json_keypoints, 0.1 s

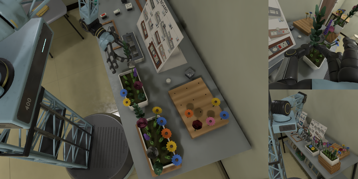R 360 361 191, 70 -60 -39, -54 -80 26, 0, tips 0 -12 176, 30 103 173, 0 10 178, -30 100 174. Camera 568 -251 1094, -16 42 -90, 99 4 -16
{"arm": {"points": [276.5, 433.1, 236.9, 365.9, 368.9, 188.1, 355.0, 352.9, 193.2], "thumb": [0.0, -12.5, 175.9], "index": [30.3, 102.7, 172.9], "middle": [0.0, 10.1, 178.1], "ring": [-30.3, 100.3, 174.1]}}

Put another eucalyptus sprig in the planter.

{"arm": {"points": [276.7, 432.4, 234.0, 365.4, 368.0, 184.0, 354.5, 352.1, 189.1], "thumb": [0.0, -8.1, 174.3], "index": [30.3, 102.4, 173.0], "middle": [0.0, 1.9, 175.5]}}
